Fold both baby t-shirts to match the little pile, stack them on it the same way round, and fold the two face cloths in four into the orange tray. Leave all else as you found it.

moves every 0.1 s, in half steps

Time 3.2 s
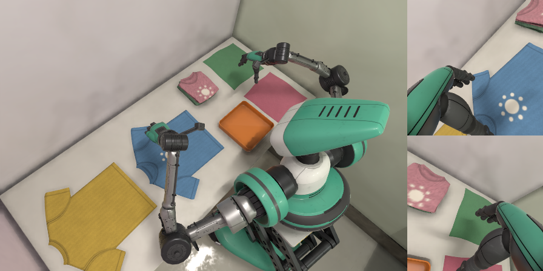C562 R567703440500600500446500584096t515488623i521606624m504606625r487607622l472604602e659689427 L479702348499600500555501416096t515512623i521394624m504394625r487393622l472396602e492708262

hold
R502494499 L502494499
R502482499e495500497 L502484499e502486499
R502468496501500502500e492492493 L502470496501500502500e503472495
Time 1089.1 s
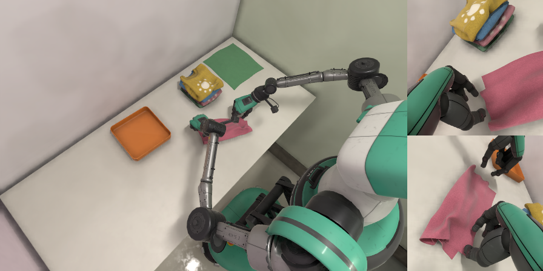C562 R562742401501600500405501469016t515525624i515568625m506543574r490540566l479540559e657653400 L516734379501600497542497409013t515473624i515433625m506456574r490460566l479461559e516689273

R500512494e496498501
hold
hold
hold
hold
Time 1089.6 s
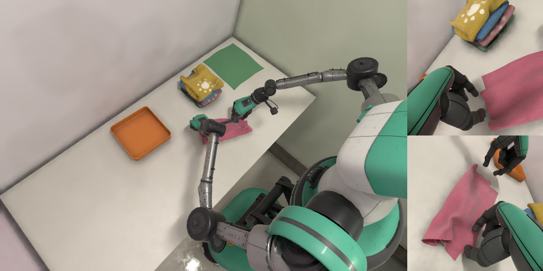C562 R562743400501600500405501468016t515525624i515568625m506543574r490540566l479540559e657653401 L516734379501600497542497409013t515473624i515433625m506456574r490460566l479461559e516689273

R500502500
R500504500
R500506500
R500506500
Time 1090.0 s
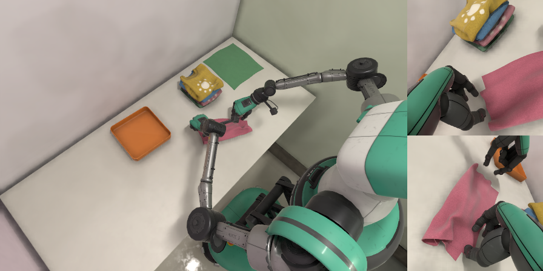C562 R562744400501600500405501468016t515525624i515568625m506543574r490540566l479540559e656653401 L516734379501600497542497409013t515473624i515433625m506456574r490460566l479461559e516689273

R501506499
R503508500t500501500
R503506500t500505499i500496499m500500499r500500499l500500499
Rt501508499i501494499m500500497r500500497l500500497
Rl501500497
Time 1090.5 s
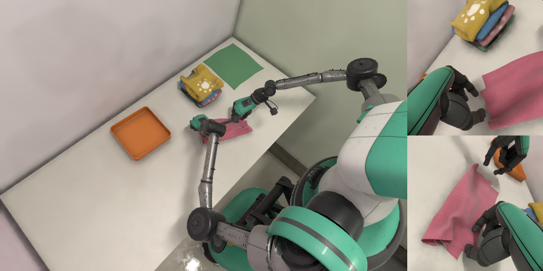C562 R562744400501600500405501469011t515528623i516565624m506543573r490540565l478540558e656653401 L516734379501600497542497409013t515473624i515433625m506456574r490460566l479461559e516689273

Rm500500497r500500497
Ri500499500m500500497r500500497l501501498
Rt499499500i499500500m500500497l500500498
Ri499501501r500501498l500501498
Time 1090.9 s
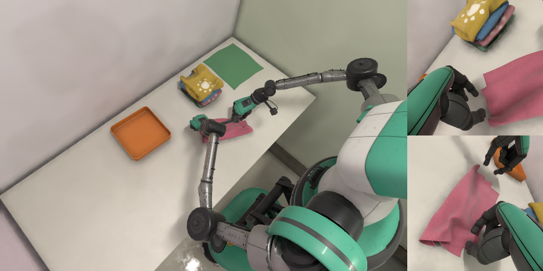C562 R562744400501600500405501469006t515532623i516563624m506543568r490540561l479540555e656653401 L516734379501600497542497409013t515473624i515433625m506456574r490460566l479461559e516689273

Rt500505499i500495499l500499500
R501506499t501515495i502485495l500501500
Rt503526490i504475489m500501498r500501498l500500499
Rt503523490i504478490l500501498
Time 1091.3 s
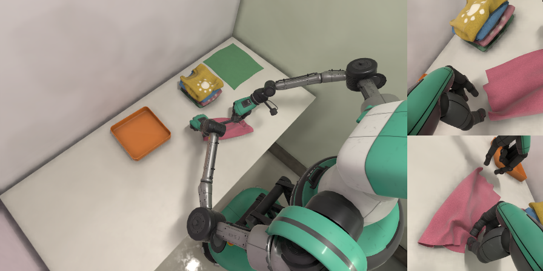C562 R562745400501600500405501469000t517540621i519555622m506544567r490541560l478541554e656654400 L516734379501600497542497409013t515473624i515433625m506456574r490460566l479461559e516689273

Rt502520492m500500497r500501497
R501504499m500500497l500501498
Rt502521491i503480491r500501498
Ri503479490m500501498
R501506501t503522490i504478490r500501499
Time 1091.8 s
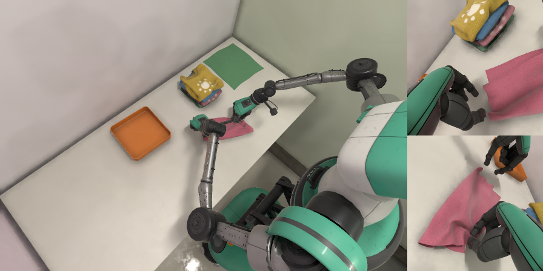C562 R562745400501600500405501469000t516540622i517555623m506544563r490542557l478542552e656654401 L516734379501600497542497409013t515473624i515433625m506456574r490460566l479461559e516689273

Rl500500499
Ri504477489
R503506500t503523490
hold
R503504500t503524489
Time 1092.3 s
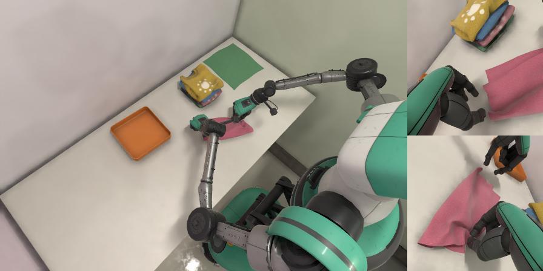C562 R562744400501600500405501469000t515541622i516555623m506545563r490543556l478542551e656654400 L516734379501600497542497409013t515473624i515433625m506456574r490460566l479461559e516689273

Ri505477488
Ri505476488
R503506500
Rt503524489
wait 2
Ri505476488
hold
Rt503525488
Ri505475487
R503506500
L501502504
L506504511500502500500
L509506517
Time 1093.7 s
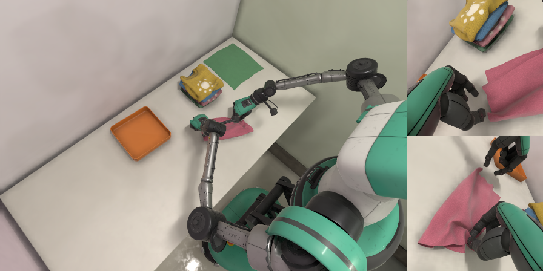C562 R562744400501600500405501469000t515540623i517554624m506545563r490543556l478542551e656654401 L517735380501600497542497409013t515473624i515433625m506456574r490460566l479461559e517689274

L510510521500504500500
L510514521
L510518518503504500500
L509522514503504500500
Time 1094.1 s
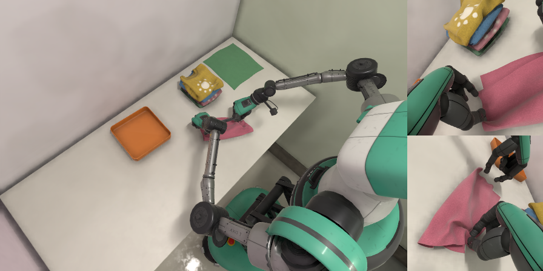C562 R562744400501600500405501469000t515540623i517554624m506545563r490543556l478542551e656654401 L519737384501600497539497408013t515473624i515433625m506456574r490460566l479461559e519689278

L506524508
L501522504
L501518501
L500512500
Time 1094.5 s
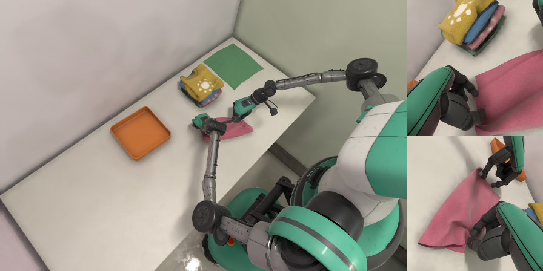C562 R562744400501600500405501469000t515540623i517554624m506545563r490543556l478542551e656654401 L519742385501600498538498408013t515473624i515433625m506456574r490460566l479461559e520690279

L500506500
hold
hold
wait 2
L501502501
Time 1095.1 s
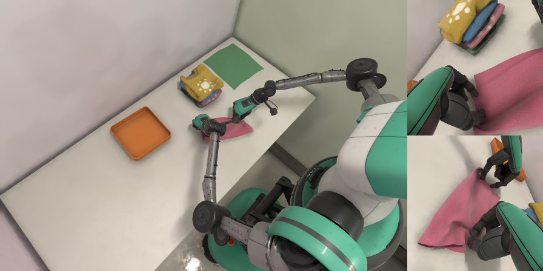C562 R562744400501600500405501469000t515540623i517554624m506545563r490543556l478542551e656654401 L519743385501600498538498408013t515473624i515433625m506456574r490460566l479461559e520690278

L501504501
L500504500
L500504500
L500506500
hold
Li499500501
Lt501497500i500501500
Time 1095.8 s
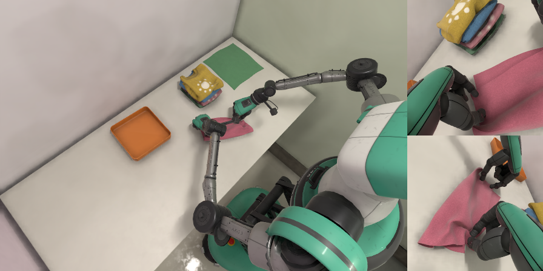C562 R562744400501600500405501469000t515540623i517554624m506545563r490543556l478542551e656654400 L519743385501600499538498408013t515473624i515434625m506456574r490460566l479461559e521690279

Lt501493499i501505499m500500497r500500497l500499498
Ll500500497
Lt500497500i500502500m500500497r500500497
Lt499500500m500500497r500499498l500500498
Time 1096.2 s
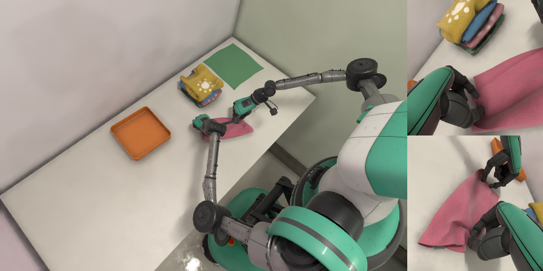C562 R562744400501600500405501469000t515540623i517554624m506545563r490543556l478542551e656654400 L519743385501600498538498408006t515468624i516437624m506456571r490460563l479461556e521690279

Lm500500498
Lt500494498i500506498m500500499l500499500
Lt502483495i503516495m500500499r500500499l500499500
Lt503474489i504525489m500500497r500499498l500499498
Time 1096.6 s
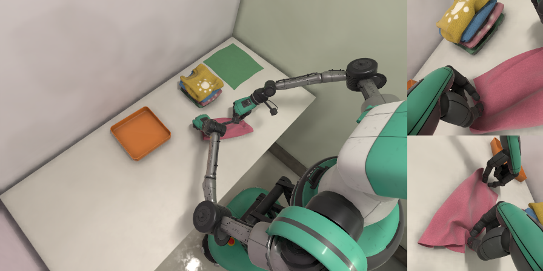C562 R562744400501600500405501469000t515540623i517554624m506545563r490543556l478542551e656654400 L519744385501600498538498408000t516461622i517445623m507456569r490459562l478460556e521690279

Lt503477490i504521490r500500497
Lt502479490i502520490m500500497
L499502501m500500497r499499497l500499498
L499504501t503479490m500500497r499499497
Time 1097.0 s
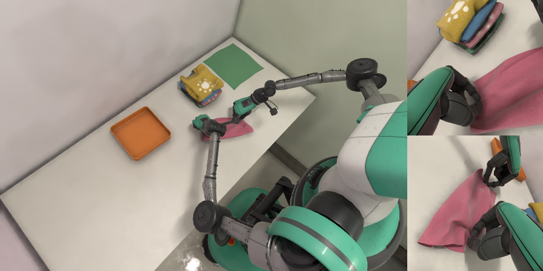C562 R562744400501600500405501469000t515540623i517554624m506545563r490543556l478542551e656654401 L519744385501600498538498408000t515459621i518445623m507456565r490458558l478459553e521690279

Lt503478490i503521490l500499498
Lm500499498r500499498
Li503522490
Lt504477490i504522489
hold
L499506499t503475489i504523488
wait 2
L499504499t504475488i505524488
hold
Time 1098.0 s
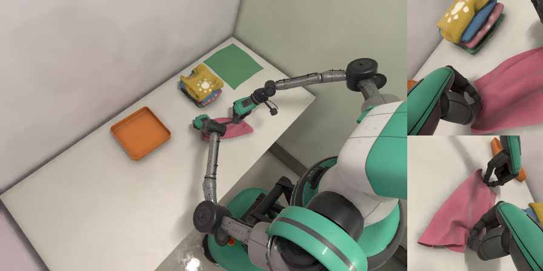C562 R562744400501600500405501469000t515540623i517554624m506545563r490543556l478542551e656654400 L520744385501600498538498408000t515459622i516446624m507455563r490457556l478458551e521690279

hold
Li505525487
Lt504474488
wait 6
R501502499 L499502499
R501496499 L499496499
R501490499 L499490499
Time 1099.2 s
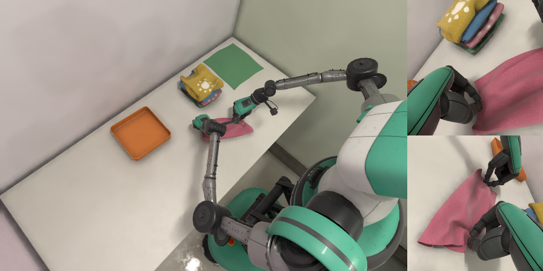C562 R563744400501600500405501468000t515540623i517554624m506545563r490543556l478542551e656653401 L519743385501600498538498408000t515459623i517446624m507455563r490457556l478458551e521690278

R500484497 L501484499
R500478497 L503480497
R500476497 L503478497
R499476496 L500476497499500499500
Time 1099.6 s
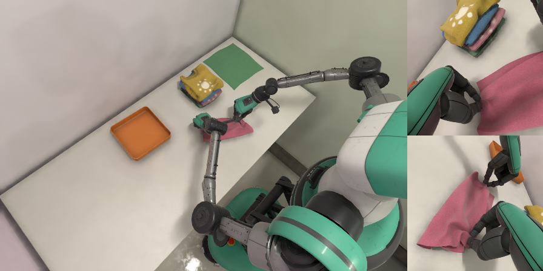C562 R563740399501600500405501468000t515540623i517554624m506545563r490543556l478542551e658652401 L520739384501600498538498408000t515459623i517446624m507455563r490457556l478458551e520690278

R499476496 L500478497
R500478497 L501478499
R500480497 L501482499
R500484497 L501484499
